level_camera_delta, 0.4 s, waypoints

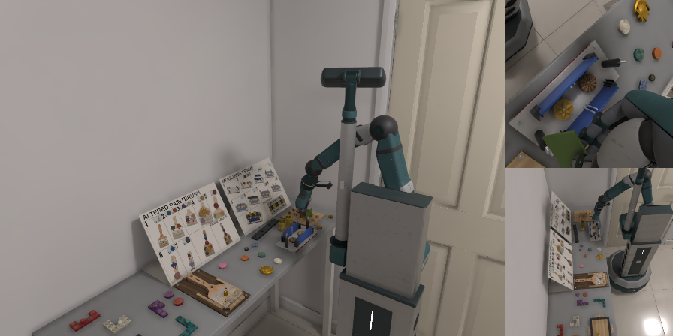R 225 733 1494, 17 74 65, -64 58 -49, 0, tips 15 39 124, 24 55 125, 7 54 125. Base. Camera 870, -1 33 94, 100 3 0

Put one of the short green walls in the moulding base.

R490550483499477491501t501506498i500498499m500498499 B500500500
